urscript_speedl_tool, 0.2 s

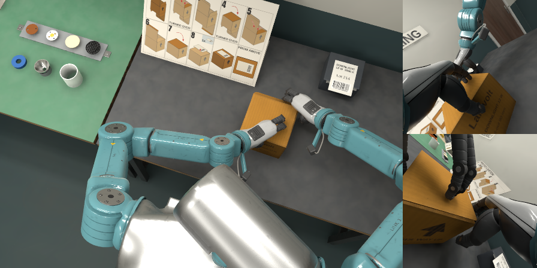R 284 1181 480, -8 95 29, -58 -28 76, 63, tips 15 8 124, 21 86 125, 4 85 125. L 203 1156 389, 35 90 25, -73 43 -52, 72, tips 15 -3 124, 21 -89 126, 4 -90 125. Base. Camera 2102, 0 95 32, 100 0 0

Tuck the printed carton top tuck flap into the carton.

speedl(in_tool([0.005, 0.004, -0.028, 0.12, 0.13, 0.04]), a=5) # right
rq_move(92) # right
set_thumb([0.000, 0.000, 0.000]) # right
set_index([0.000, 0.000, 0.000]) # right
set_middle([0.000, 0.000, 0.000]) # right
speedl(in_tool([0.000, -0.001, -0.006, 0.19, -0.01, -0.01]), a=5) # left
rq_move(69) # left
set_thumb([0.000, 0.000, 0.000]) # left
set_index([0.000, 0.000, 0.000]) # left
set_middle([0.000, 0.000, 0.000]) # left
set_base([0.000, 0.000, 0.00])
